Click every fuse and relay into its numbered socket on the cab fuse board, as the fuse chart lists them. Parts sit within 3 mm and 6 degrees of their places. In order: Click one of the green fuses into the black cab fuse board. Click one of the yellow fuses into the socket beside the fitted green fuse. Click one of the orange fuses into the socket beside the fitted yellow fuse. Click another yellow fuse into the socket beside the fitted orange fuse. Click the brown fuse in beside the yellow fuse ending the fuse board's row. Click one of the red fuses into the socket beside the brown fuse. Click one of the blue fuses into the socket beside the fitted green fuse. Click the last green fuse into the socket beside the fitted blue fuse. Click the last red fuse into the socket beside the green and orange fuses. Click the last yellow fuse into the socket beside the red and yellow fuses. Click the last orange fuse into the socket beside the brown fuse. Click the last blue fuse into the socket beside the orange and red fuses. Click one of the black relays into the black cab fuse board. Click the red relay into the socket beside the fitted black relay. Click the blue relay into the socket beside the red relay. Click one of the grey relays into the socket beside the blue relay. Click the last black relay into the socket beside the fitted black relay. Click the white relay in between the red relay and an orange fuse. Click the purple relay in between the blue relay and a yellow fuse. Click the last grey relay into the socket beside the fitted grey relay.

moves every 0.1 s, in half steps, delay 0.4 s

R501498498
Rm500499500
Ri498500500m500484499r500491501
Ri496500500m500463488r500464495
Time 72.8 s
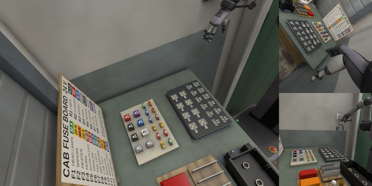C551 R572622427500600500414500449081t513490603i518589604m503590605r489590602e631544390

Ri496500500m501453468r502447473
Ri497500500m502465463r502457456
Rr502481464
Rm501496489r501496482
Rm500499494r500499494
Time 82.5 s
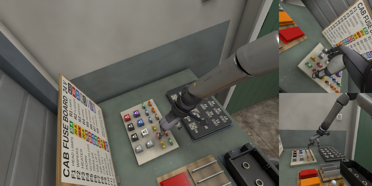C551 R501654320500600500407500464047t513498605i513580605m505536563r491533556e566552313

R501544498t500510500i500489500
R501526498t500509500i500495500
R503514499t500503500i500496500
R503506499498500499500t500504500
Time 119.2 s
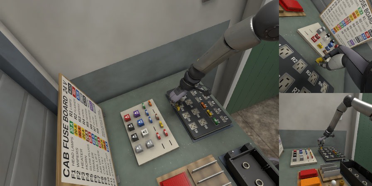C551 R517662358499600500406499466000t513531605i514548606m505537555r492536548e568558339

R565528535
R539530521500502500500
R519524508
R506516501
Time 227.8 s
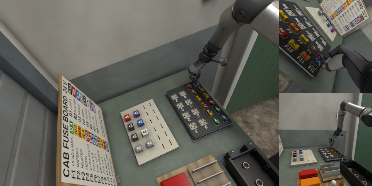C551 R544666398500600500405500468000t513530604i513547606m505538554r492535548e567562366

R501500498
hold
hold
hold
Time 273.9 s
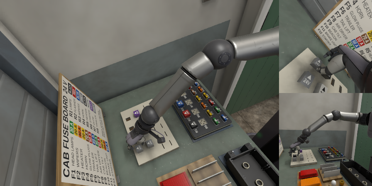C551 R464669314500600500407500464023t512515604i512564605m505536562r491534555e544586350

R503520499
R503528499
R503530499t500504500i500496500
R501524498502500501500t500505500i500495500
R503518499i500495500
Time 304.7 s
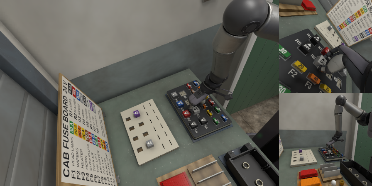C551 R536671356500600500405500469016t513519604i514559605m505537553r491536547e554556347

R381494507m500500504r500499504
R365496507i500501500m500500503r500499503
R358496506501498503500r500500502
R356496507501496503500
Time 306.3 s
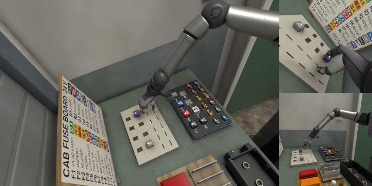C551 R476667358501600501406501465024t513514604i513564605m505536562r491534555e551577389

R487508500
hold
hold
hold
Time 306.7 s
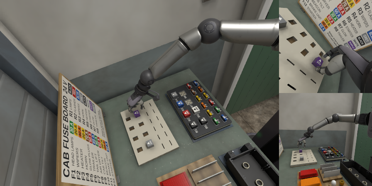C551 R464667360501600501406501465024t513514604i513564605m505536562r491534555e549590387

hold
hold
hold
R504496497
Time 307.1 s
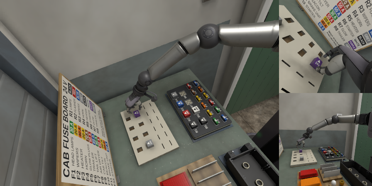C551 R461669361500600500406500465024t513514604i513564605m505536562r491534555e548593385

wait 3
R503508499
R503520499
R504528497
R504530497t500504500i500496500
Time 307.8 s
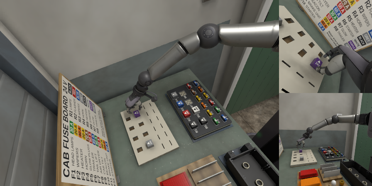C551 R461669360500600500406500465024t513514604i513564605m505536562r491534555e548593385

R503524499t500505500i500495500
R503516499t500505500i500495500
R503508499t500505500i500495500
Rt500504500i500495500
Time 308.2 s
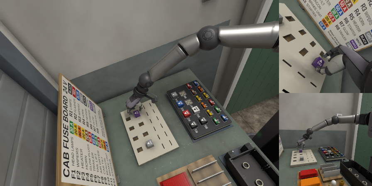C551 R461672360500600500406500465024t513514604i513564605m505536562r491534555e548595384

Rt500504500i500495500
R503500499500498500500t500502499i500497499
Rt500507498i501493498m500500498r500500498
Rm500500497
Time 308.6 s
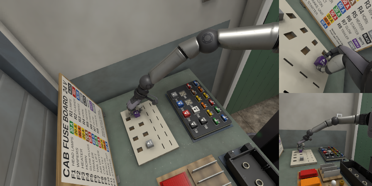C551 R461675360500600500406500465015t513520605i513558605m505536562r491534555e548597383

Rt500507499i501493499r500500498
Rm500500497r500500498
Rr500500498
Ri501493498m500500497r500500498
hold
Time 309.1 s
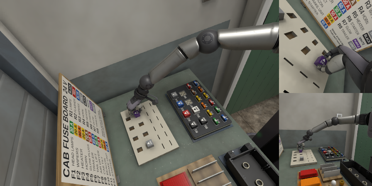C551 R461675360500600500407500464014t513521604i513557605m505536560r491534554e548598383

Rm500500498r500500498
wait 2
Rm500501499r500501498
hold
Re495494493
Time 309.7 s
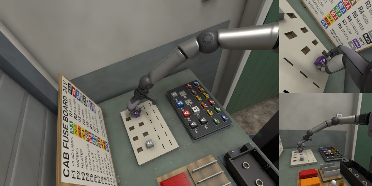C551 R461675361500600500407500464014t513521604i513557605m505536555r491534550e548598383

R503496499
R503490499
R503480499
R501470498
R504458500
R512442499
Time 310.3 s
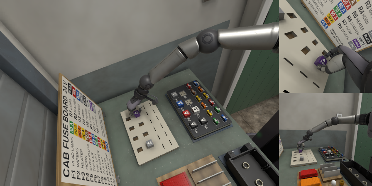C551 R461675361500600500407500464014t513521604i513557605m505537554r491535548e547597383

R530436503
R554438506500502500500
R584454508
R612472512
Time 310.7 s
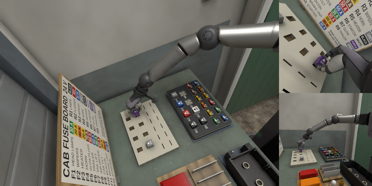C551 R461670361500600500407500464014t513521605i513557605m505537554r491535548e547594383

R633488514
R645496516499502497500
R648498520
R648496524499504497500
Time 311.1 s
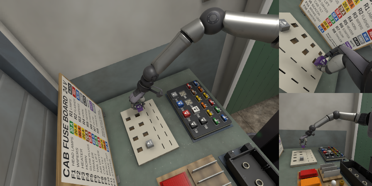C551 R469662361499600500407499464014t513521604i513557605m505537554r491535548e551581389

R646494528501506498500
R643494529
R641496525502504501500t501507499r500501500
R638500521
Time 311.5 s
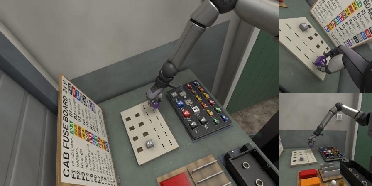C551 R491661363500600500407500464014t513520605i513557605m505537554r491535548e556561385

R624508518502502501500
R603520514
R574528510501502498500
R546532507
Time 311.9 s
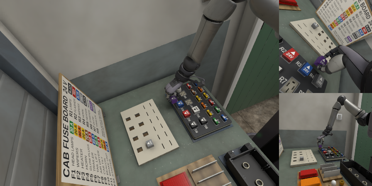C551 R513661368500600500406500467014t513520605i513557605m505537554r491536548e559548373

R524528502
R512520499
hold
R501504498
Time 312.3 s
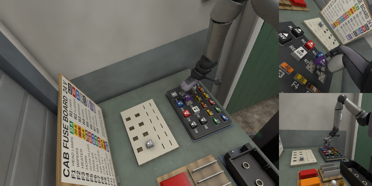C551 R529664370499600500405500468014t513521605i513557605m505537554r491536548e560547370

R501502498
hold
hold
hold
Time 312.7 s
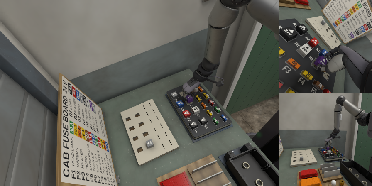C551 R531667370500600500405500468014t513521605i513557605m505537554r491536548e557550370

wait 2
R501502498
R500504500500502500500
R500508500
R500510500
R501510498
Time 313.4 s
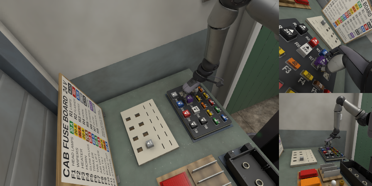C551 R531668370500600500405500468014t513521605i513557605m505537554r491536548e557551370

R501510498
R501508498
hold
hold
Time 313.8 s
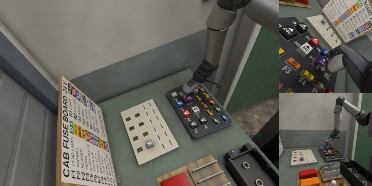C551 R531669370500600500405500469014t513521605i513557605m505537554r491536548e556552370

hold
Rt502511497i501491498
R501504498t503521493i503481494m500500501r500499501
R501510498t504531487i505471488
R501518498t504532486i505469486m500500499r500500499
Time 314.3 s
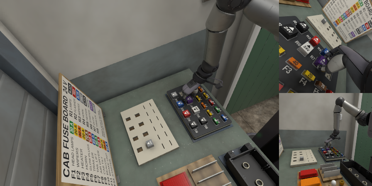C551 R531670370500600500405500469014t513520605i513557605m505537554r491536548e555553370

R501522498
R500526500m500500498
R500524500
Rt502530486i506469485
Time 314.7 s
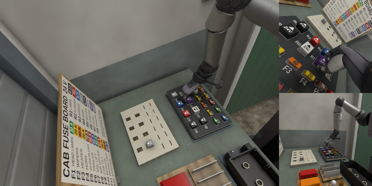C551 R531670370500600500405500469013t514522604i514557605m505537555r491535549e555554370

R500506500
R501496498
R501492498
R501492498
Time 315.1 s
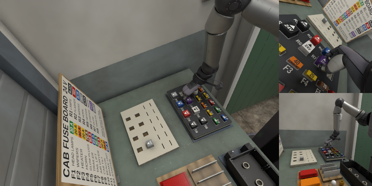C551 R531672370500600500405500469012t514523604i512557605m505537553r491536547e554556371

R501492498
hold
hold
hold
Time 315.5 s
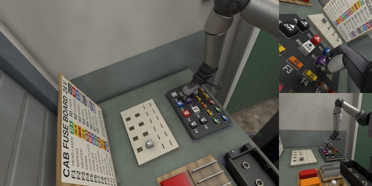C551 R531672370500600500405500469012t514522604i513556605m505537553r491536547e554555371

R501496498t501517495i502483495
Rt500501500i500500501
R501488498t500499500i500501500
R501478498t500498500i500502500
R497470494t500497499i500503499
R490468485t500494500i501506500m500500502r500499502
R473476470i500504500m500500505r500499504
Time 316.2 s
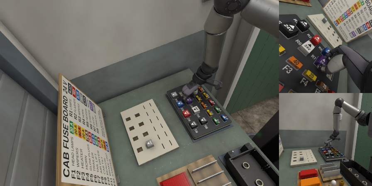C551 R531672370500600500405500469014t514521604i512557605m505537553r491536547e554555371

R454484451t499497500i500503500m500499506r500499504
R432492432500498500500i500501500m500499506r500499505
R416496415t499500500m500500504r500499504
R404496404m500500503
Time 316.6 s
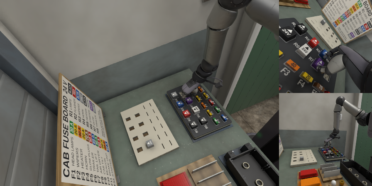C551 R530668369500600500405500469021t514516604i513562605m505537554r491535548e556552370

R400496399500498500500r500500502
R397498395
R397498395499496502500
R397498395
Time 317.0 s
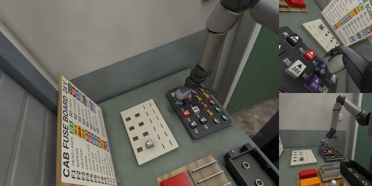C551 R519666359500600500405500468024t513514604i513564605m505537561r491534554e556551364

R397498395
R401498397499498502500
R405498402
R416500415500498500500
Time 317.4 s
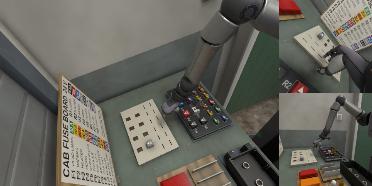C551 R504666345501600500406501467024t513514604i513564605m505536562r491534555e554554356

R429502428
R449506448499498502500
R467508464
R482508479
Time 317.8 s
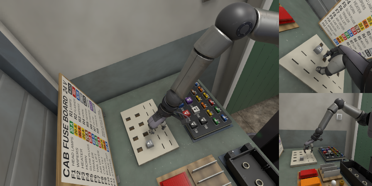C551 R486667327500600500406500466024t513514604i513564605m505536562r491534555e550562350

hold
hold
hold
hold
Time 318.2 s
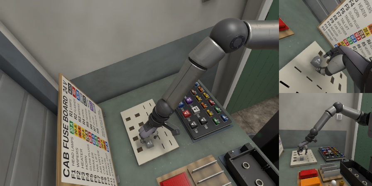C551 R478668319500600500406500465024t513514604i513564605m505536562r491534555e547570348

R501510498502500501500
R501522498
R501530498
R501532498t500504500i500496500
R501524498t500505500
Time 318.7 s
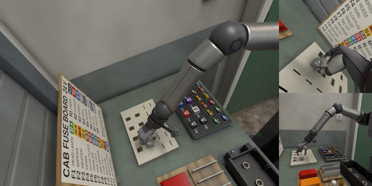C551 R477668318500600499406500465024t513514604i513564605m505536562r491534555e547572348

R503518499i500496500
Rt500504500i500496500
R503504499t500504500i500496500
Ri500496500
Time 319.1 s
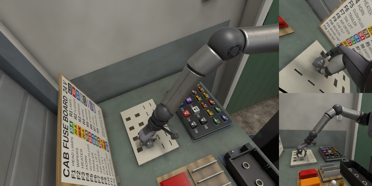C551 R477673318500600500406500465021t513516604i513562605m505536562r491534555e546575346

Rt500501500i500499500
Rt500504499i500495499m500500499r500500499
Rt501506499i501494499m500500497r500500497
Rt501507498i501492498
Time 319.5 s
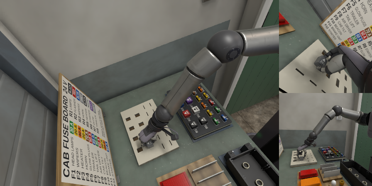C551 R477675318500600500406500465015t513520604i513558605m505536562r491534555e546577346

Rt500507499m500500497
Rm500500497r500500498
Rr500500498
Rm500500497r500500498
Rr500500498
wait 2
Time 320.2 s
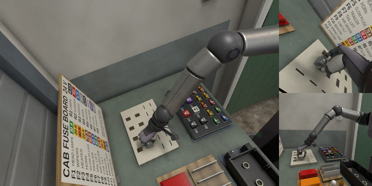C551 R477675318500600500406500465014t513520604i513557605m506536558r491534552e546577346

Rm500501499r500501499
R503500499
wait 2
R502494501
R502486501
R503476499
R503464499
R507448504
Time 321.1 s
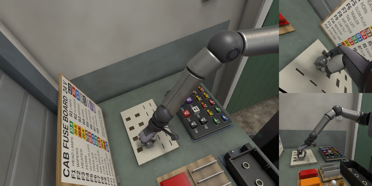C551 R477675318500600500406500465014t512520604i513557605m506537554r491535549e546577346

R513436514
R528436533
R543446555
R560462579500502500500
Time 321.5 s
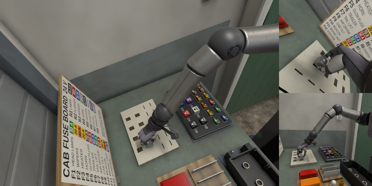C551 R477672319500600500406500465014t512520604i513557605m506537554r491535549e546575346

R574478599
R582490609
R587496614501502498500
R588498615e526458566
